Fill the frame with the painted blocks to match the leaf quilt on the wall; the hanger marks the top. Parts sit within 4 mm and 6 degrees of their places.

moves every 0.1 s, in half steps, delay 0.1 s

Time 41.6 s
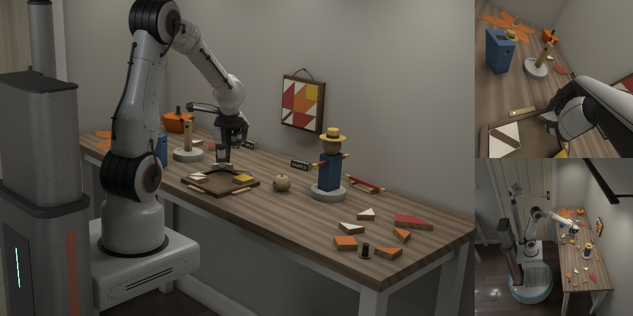C519 R488665729500600500504500600021t522545676i533586678m509588678r485561579l469559572e451545620

hold
R498500498
R498502498
R498506498
R498508498
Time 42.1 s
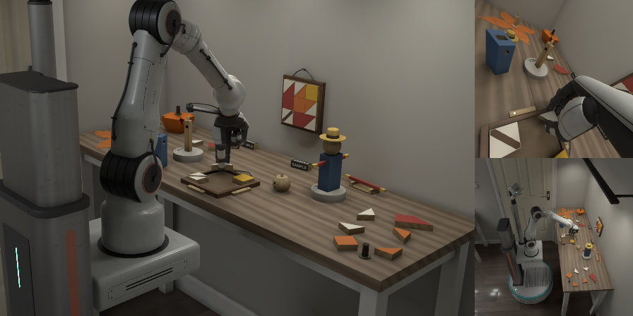C519 R488666729500600500504500600021t522545676i533586678m509588678r485561579l469559572e451545621

R498508498
R500506498
R500502500
R500500504
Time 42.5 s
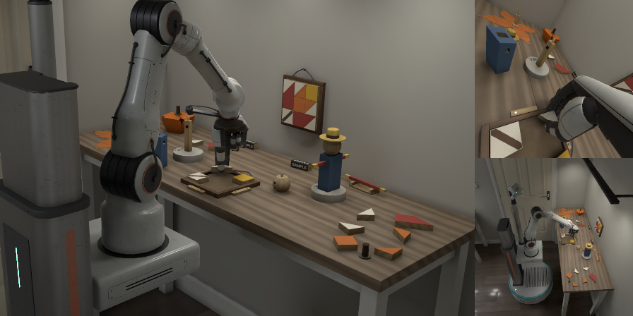C519 R488668729500600500504500600021t522545676i533586678m509588678r485561579l469559572e451546621

R500498506
hold
hold
hold
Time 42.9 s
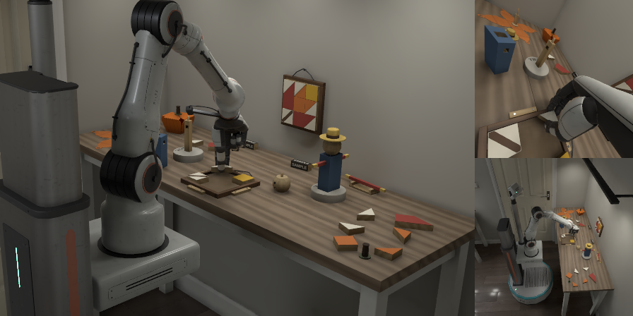C519 R488668730500600500504500600021t522545676i533586678m509588678r485561579l469559572e452546622

Rt500504499i500498499m500498499
Rt500499500i500501500m500501500
hold
Rt500498500i500502500m500502500
Rt500498500i500502500m500502500
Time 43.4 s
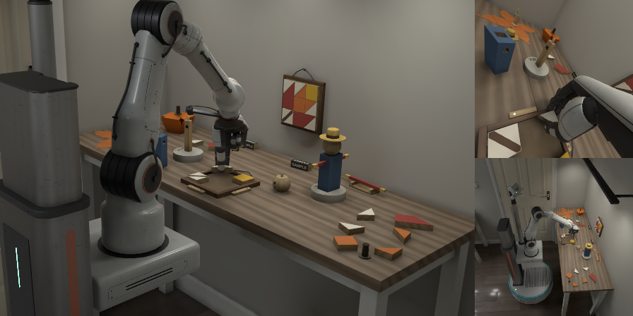C519 R488668730500600500504500600025t521543677i534588678m509590678r485561579l469559572e452546622

Rt500497500i500504500m500504500
Rt500497500
Rt500498500i500504500m500502500r500499502l500499502
Rr500497509l501497508
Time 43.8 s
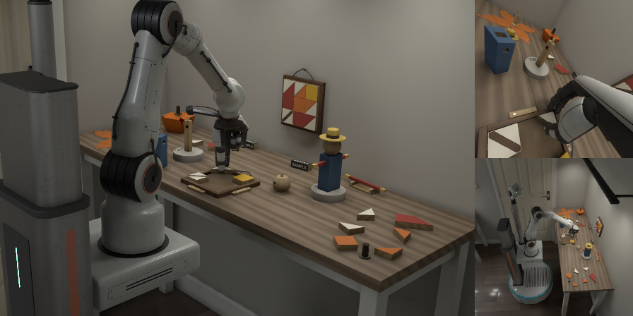C519 R488668730500600500504500600032t521540677i534592678m509593678r485561580l469559572e452546622

Rr501499507l500498505
R500484500r501499504l501496505
R500464502502500500500r500497505l501499506
R499452526506502498500r500497505
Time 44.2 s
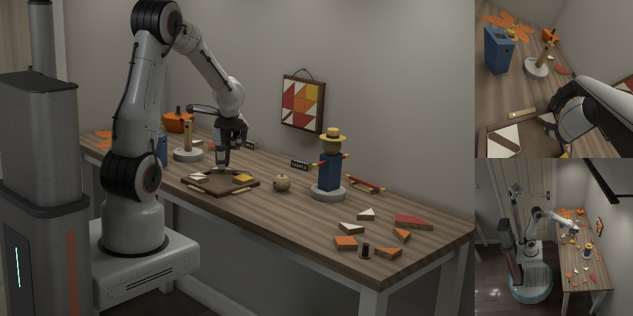C519 R488665731500600501504499600033t521540677i534594678m509593678r486558587l469555580e451545621

R499454560510508497500
R499462588512512497500t500494500i500506500m500506500r500500503
R498470604514514497500t500489500i500511500m500511500r500501502l501500501
R496476608514514497500
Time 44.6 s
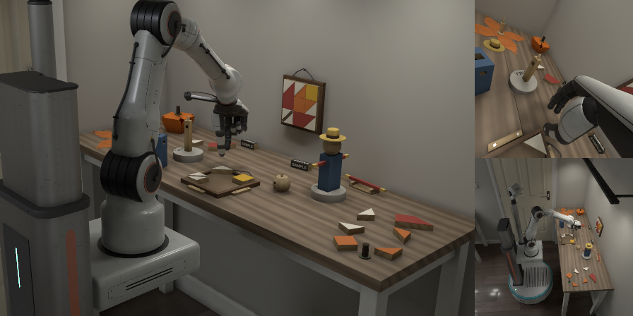C519 R488656749502600508512492599043t521534677i534599678m509599678r486556593l470556584e451547627

R494482609514516497500r500501501
R492484605514516497500
R490486599514516499500
R489486589512516501500
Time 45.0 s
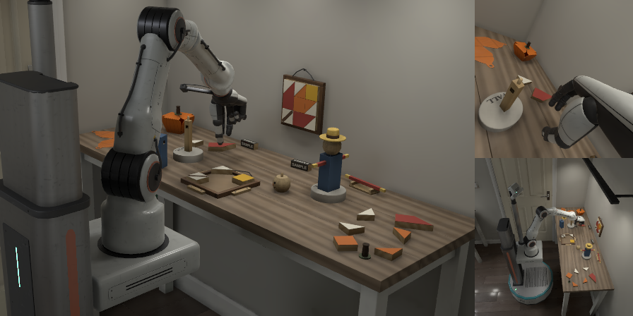C519 R487653772504599515523484596054t521529677i534605678m509604678r486557594l470556585e452553640

R489488583512516501500
R487490583510518501500
R485492583510518501500
R477494587508524504500
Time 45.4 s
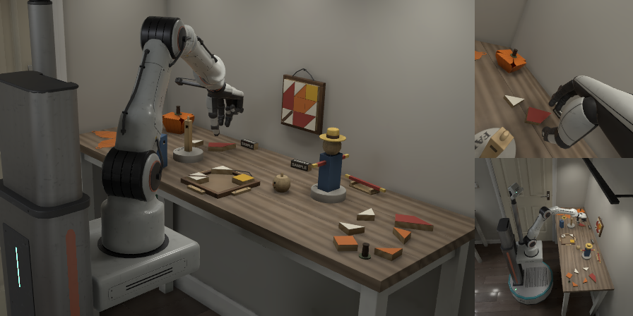C519 R484651791504598520536480591055t521529677i534605678m509604678r486557594l470556585e452560651

R467496592504530506500
R453500587498538508500
R441508561491544511500
R435516524484542509500
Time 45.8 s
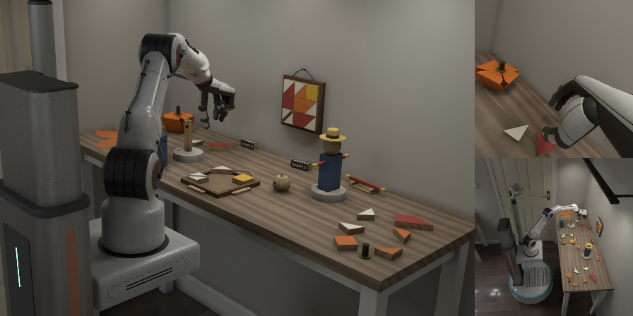C519 R474652808502599516560487579055t521529677i534605678m509604678r486557594l470556585e446575667

R435526492480534505500
R447536477480526503500
R467540478484516501500
R485532485488506501500
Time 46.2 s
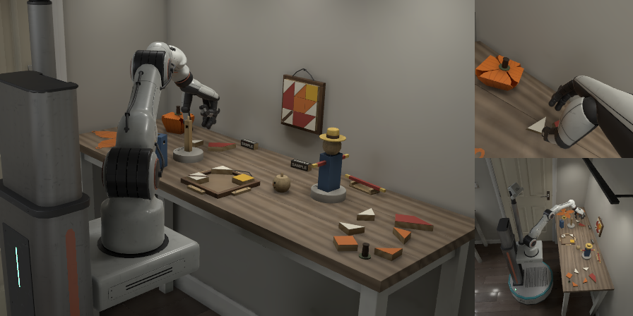C519 R463659805500600503575498566055t521529677i534605678m509604678r486557594l470556585e440585675

hold
R500502496
R500498496500500500500
hold
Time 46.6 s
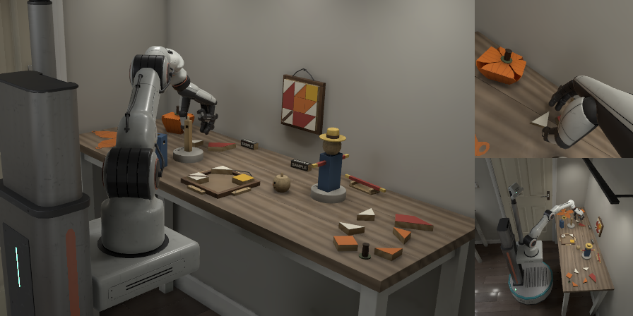C519 R462662804500600500576500565055t521529677i534605678m509604678r486557594l470556585e440587676

hold
hold
R500496496
R500494496
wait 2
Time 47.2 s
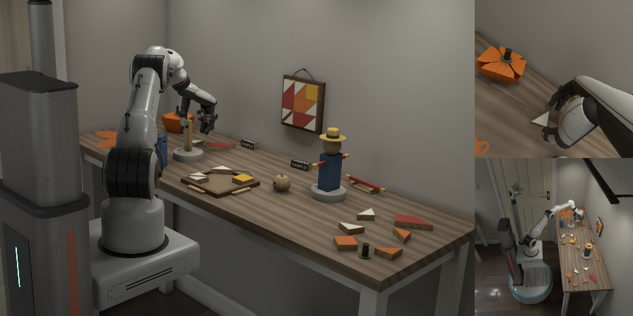C519 R462661804500600500576500565055t521529677i534605678m509604678r486557594l470556585e440586675

hold
R500510498
R500524500
R500534500
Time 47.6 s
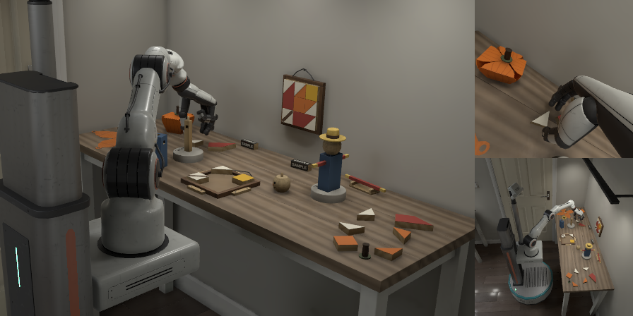C519 R462664804500600500576500565055t521529677i534605678m509604678r486557594l470556585e440587676

R500534500t500504500i500496500m500497500
R500528498t500510500i500491500m500492500
R500518496t500513500i500487500m500488500
R500506496t500512500i500487500m500488500
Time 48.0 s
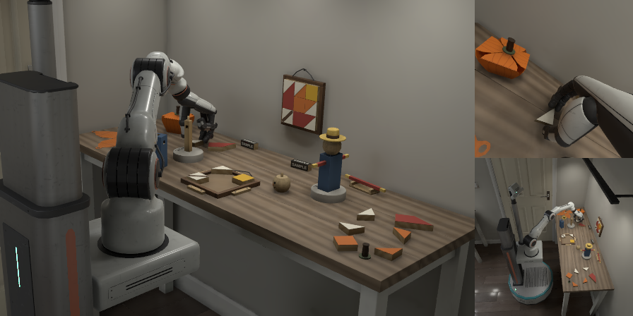C519 R462671804500600500576500565038t521537677i534596678m509597678r486557594l470556585e440589677

Rt500509500i500494500m500490500
Rt500497500i500500499m500495500
Rt501502499i499495499m500500499
Rt501507498i499492498m500500499r499500498l500500498
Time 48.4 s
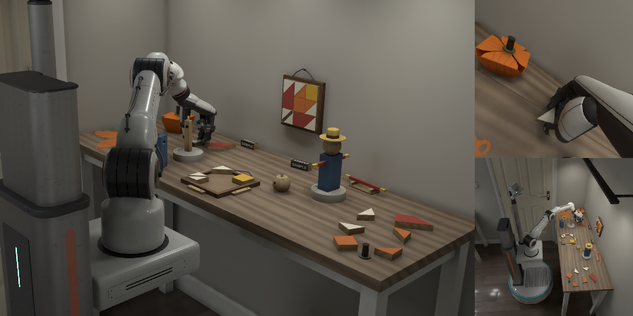C519 R462671804500600500576500565032t521538677i534593678m509589678r486557594l470556585e440589677

Rt501511498m500500499r500500496l500500496
R500494498m500498500r500500496l501500496
R500472498502502500500m500498499r500500496l501501496
R504448494504504500500m500497499r500500496l501501496
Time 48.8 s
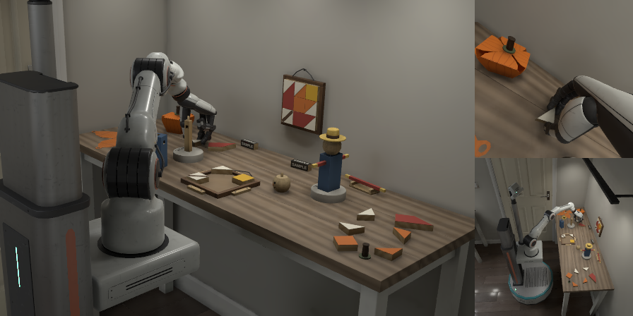C519 R462669804500600500576500565029t521541677i535591678m509590678r486557589l470556580e440588677

R515432483514516499500t501509498i498493499r500500496
R528434472524530499500i498493498r500501496l500501497
R538444462530542500500t501510497m500497499r500501496l500501497
R546456457532550502500t501511497i498492498r499501496l500501497
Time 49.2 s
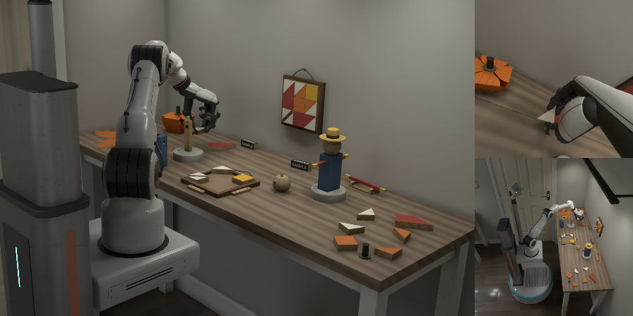C519 R468656800502599516588491547028t521541677i534591679m509590677r486557584l470558576e439576668

R549466453530556506500r499501497l500501497
R549472451529558508500r499501497
R549478447527562511500r500502498l500501498
R547482445525562515500
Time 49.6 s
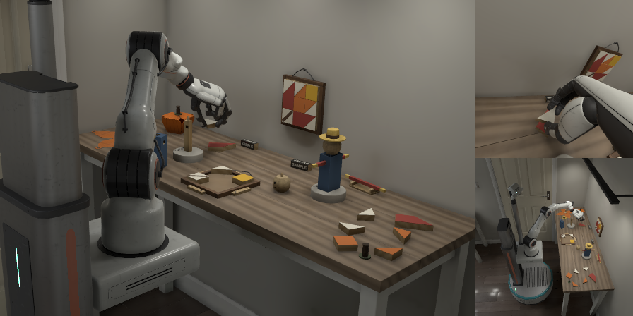C519 R479649791507593537600491504028t521541676i534591679m508590677r486558580l469559573e440568662

R543484445523562517500
R541486444521560519500r499502499
R537490442519560523500
R537492440518562527500
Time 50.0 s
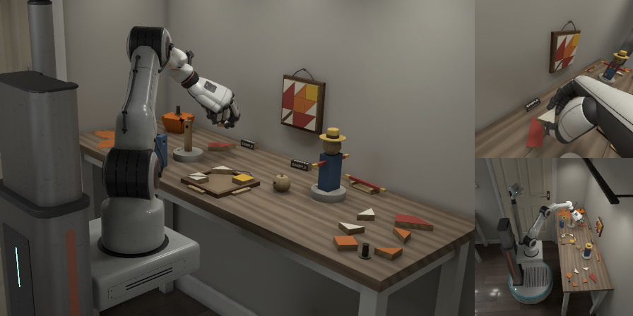C519 R488646780513586549591509460028t521541676i534591679m508590677r486560579l469559572e442565658

R533494440514562529500
R529494438512560529500
R524496437510560531500
R520498437508560534500
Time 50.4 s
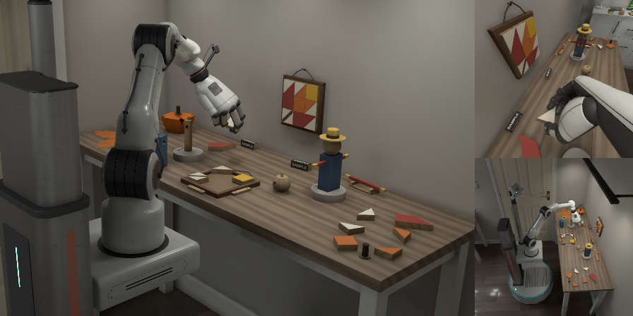C519 R494645768517584551560532427028t521541676i534591679m508590677r485561579l469559572e446563656

R518500437504560534500
R514502437502560534500
R510504435498560534500
R508506433496560534500
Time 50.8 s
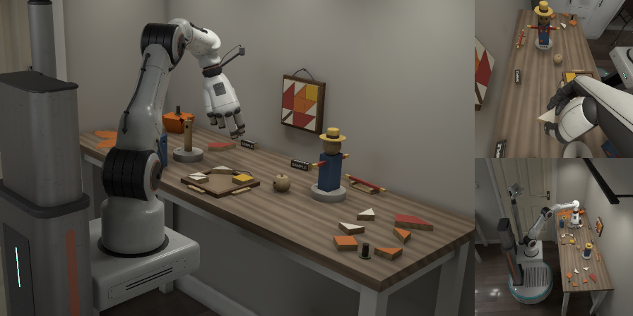C519 R498645754518587546513544411028t521541676i534591679m508590677r485561579l469559572e452563655

R502510436494560534500
R500512436490560535500
R496514436486558533500
R494518436484560531500
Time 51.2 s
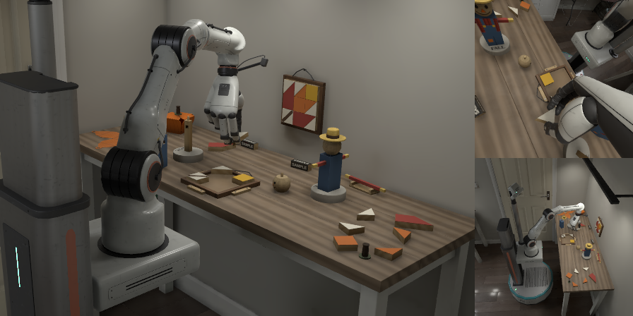C519 R498648740514594532463535414028t521541676i534591679m508590677r485561579l469559572e460565654

R491522438482560529500
R491530438478558527500
R489538445473552524500
R489544453473546520500
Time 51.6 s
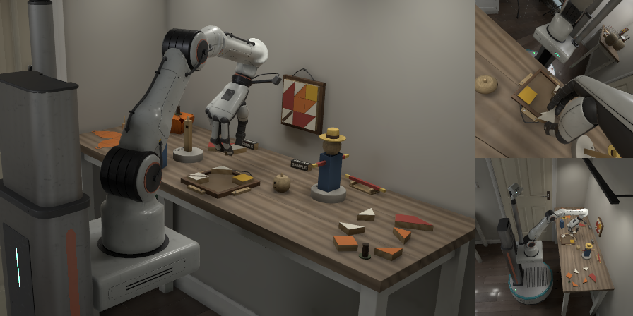C519 R495654726506599512425513435028t521541676i534591679m508590677r485561579l469559572e467567654

R492546468479530513500
R495542482486516509500
R497526490
R500508496498502502500
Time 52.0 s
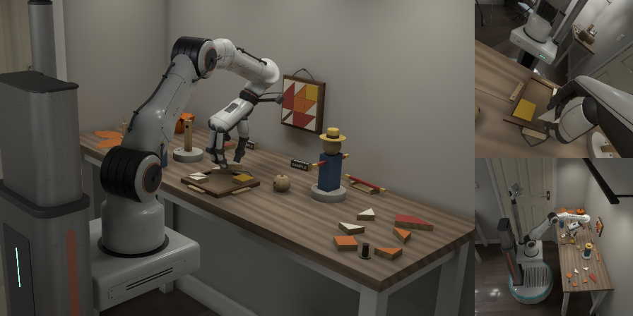C519 R494663721500600500416500446028t521541676i534591679m508590677r485561579l469559572e471572657

hold
R500498498
hold
R500500496502498500500i499491497
R502504496
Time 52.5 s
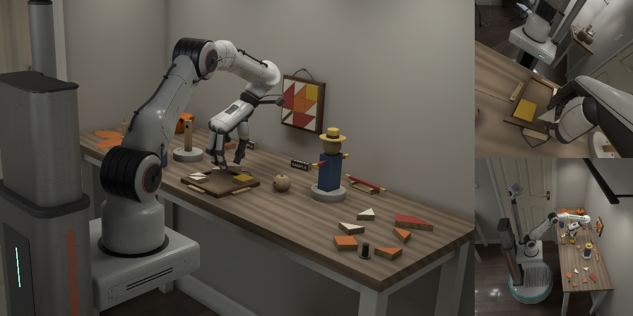C519 R494663721500600500416500446028t521541676i534591679m508590677r485561579l469559572e471572657

R502506498500498500500
R502510498
R500510498
R500508496
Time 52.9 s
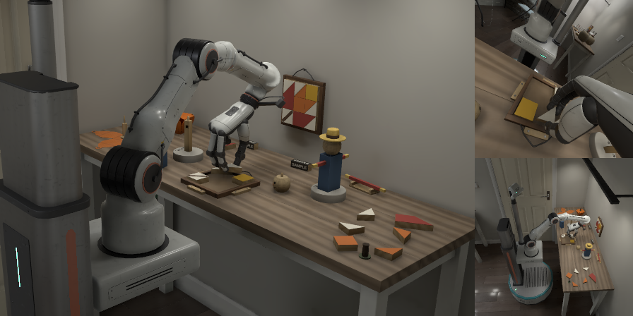C519 R494665721500600500416500445026t520542676i535590678m508589677r485561579l469559572e472573657

R500508496
R500508498
R500506498
R504502498500504500500
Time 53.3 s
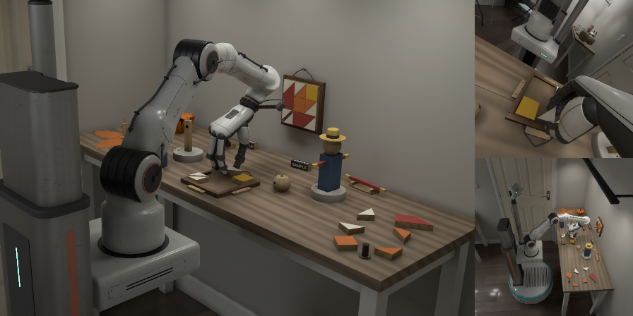C519 R494667721500600500416500445026t520542676i535590678m508589677r485561579l469559572e472573658

R510498497500506500500
R510498497502506500500
R506498498
hold
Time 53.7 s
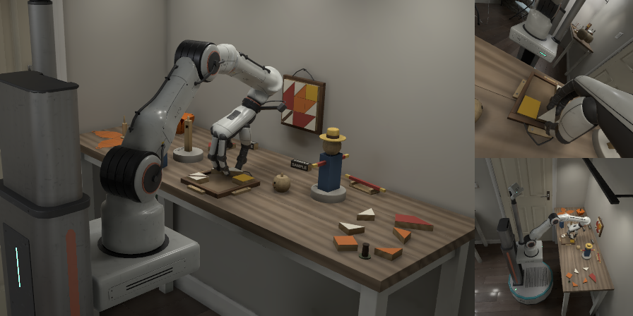C519 R496668721500600500414500449026t520542676i535590678m508589677r485561579l469559572e473574657

hold
hold
R502500498500498500500t501507499i498494499
Rt500502500i499498500m500499500
Rt500499500i500501500m500501500
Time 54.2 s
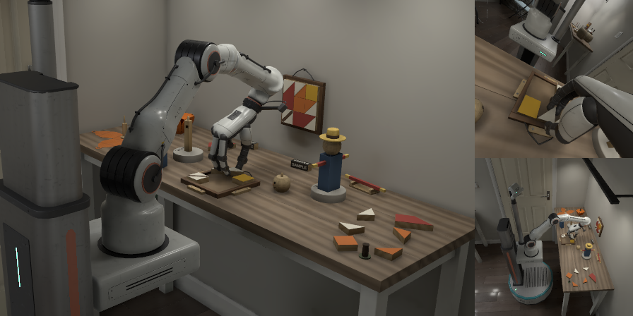C519 R496668721500600500415500448027t520542676i535590678m508589677r485561579l469559572e473574658

Rt500499500m500501500
Rt500498500i500502500m500502500
Rt500497500i500502500m500503500
Rt500494500i499507499m500507500r500499502l500499502
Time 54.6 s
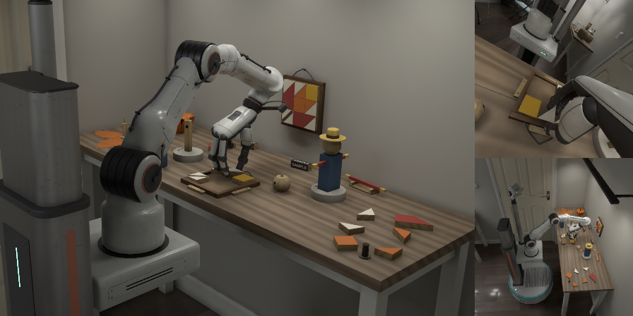C519 R496668721500600500415500448032t520539676i535593679m508591677r485561579l469559572e473574658

Rt501493500i499509499m501510500r501496504
Rt501496500i498507499r500497509l501497507
Ri499502500m501503500r500499506l501499504
Rr500500504l501498508
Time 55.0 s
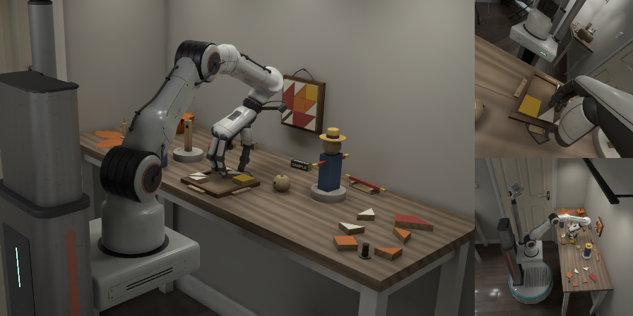C519 R496668722500600500415500448046t521534676i534601678m509601677r486557587l469557578e473574658

Ri500498500r500500503l501499506
Ri500499500
Rr500500503
Rr500500503
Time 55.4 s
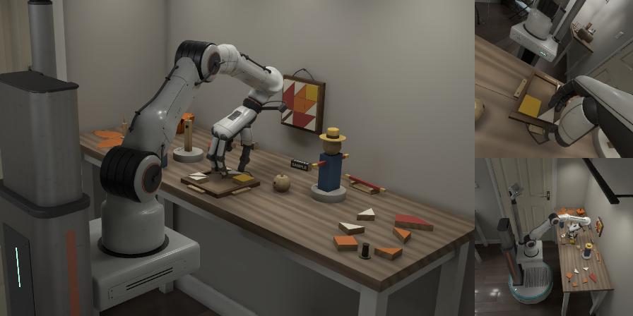C519 R496668722500600500415500448045t521534676i534600678m509600677r486557591l470555584e473574658

R500494498t500502500i500498500m500498500r500500504l500500501
R500474496502500500500i500499500m500499500r500500502
R501454488504500498500t501506499i500498500m500498500r500500498l501500498
R506448466514496493500t501500500i500501500m500501500r500500501l501500500
R511456441521492489500t500504500i500498500m500498500r500500499l501500499
